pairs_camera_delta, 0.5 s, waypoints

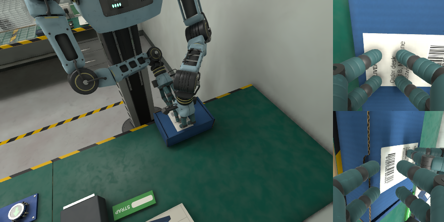R 30 -41 728, 41 91 9, 28 -3 -96, 19, tips 18 -18 131, 19 17 131, -19 17 131, -19 -19 131. L 72 42 680, 5 62 78, -41 -70 58, 15, tips 19 16 131, 19 -15 131, -19 -16 131, -19 16 131. Base. Camera 659, -5 -61 -79

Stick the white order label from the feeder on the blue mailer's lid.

R: position x=+0 y=+2 z=-2 rotation rx=+0.1 ry=+0.3 rz=+0.6 grip=+1 thumb thumb_x=+0 thumb_y=+0 thumb_z=+0 index index_x=+0 index_y=+1 index_z=+0 middle middle_x=+0 middle_y=+1 middle_z=+0 ring ring_x=+0 ring_y=+1 ring_z=+0 | L: position x=+0 y=+5 z=+7 rotation rx=+1.0 ry=-0.1 rz=+0.2 grip=+9 thumb thumb_x=+0 thumb_y=+1 thumb_z=+0 index index_x=+0 index_y=-9 index_z=+3 middle middle_x=+0 middle_y=-8 middle_z=+3 ring ring_x=+0 ring_y=+1 ring_z=+0 | base forward=+0 left=+0 turn_left=+0.0
